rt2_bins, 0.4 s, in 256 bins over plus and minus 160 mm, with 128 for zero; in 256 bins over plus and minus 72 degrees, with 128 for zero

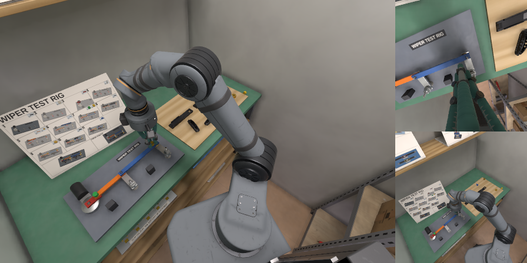R 472 179 109, 0 0 -100, 78 -62 0, 16. Camera 10 143 731, 57 -21 -79, -35 -94 0

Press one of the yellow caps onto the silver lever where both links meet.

0 97 200 137 127 128 152 254
